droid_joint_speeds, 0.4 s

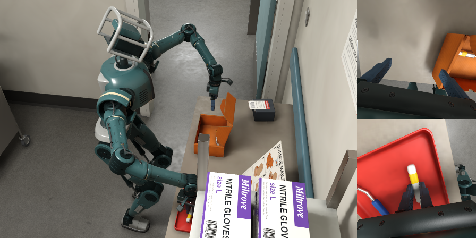R joints 96 69 -123 86 -85 63 -67, 438 -463 20, -1 0 -100, -99 14 1, 15. L joints 103 51 -117 106 -83 67 -128, 446 226 97, 0 -10 -99, 2 -99 10, 110. Torso joints 366. Base. Camera 606 -1357 1410, -17 72 -67, 98 20 -3

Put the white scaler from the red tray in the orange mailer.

[0.33, 0.15, 0.16, 0.21, -0.02, 0.47, 0.06, 0.91, 0.00, 0.00, 0.00, 0.00, 0.00, 0.00, 0.00, 0.00, 0.000, 0.000, 0.000, 0.000]
